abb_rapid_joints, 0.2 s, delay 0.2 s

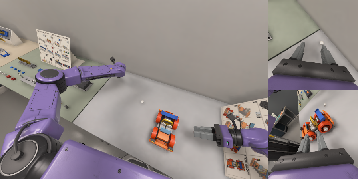R joints 113 98 44 122 125 66 -81, 356 -228 992, 2 89 -46, 85 -26 -46, 27. L joints 87 45 74 84 -116 -80 -63, 673 348 949, 55 44 -71, 62 -79 -1, 57. Torso joints 812. Base. Camera 122 23 1521, 59 18 -79, 30 -95 0
T_ROB_R: MoveAbsJ [112.7,98.0,43.7,122.2,125.2,65.9,-81.0], vmax, fine, tool0;
T_ROB_R: g_MoveTo 27.4;
T_ROB_L: MoveAbsJ [86.5,45.4,73.9,83.8,-115.5,-80.3,-62.7], vmax, fine, tool0;
T_ROB_L: g_MoveTo 56.5;
Set_torso [811.5];
Set_base [0.0,0.0,0.0];

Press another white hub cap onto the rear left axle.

T_ROB_R: MoveAbsJ [117.4,107.9,66.4,122.0,107.8,78.9,-45.2], vmax, fine, tool0;
T_ROB_R: g_MoveTo 36.4;
T_ROB_L: MoveAbsJ [80.9,27.9,75.2,51.3,-115.1,-65.2,-77.7], vmax, fine, tool0;
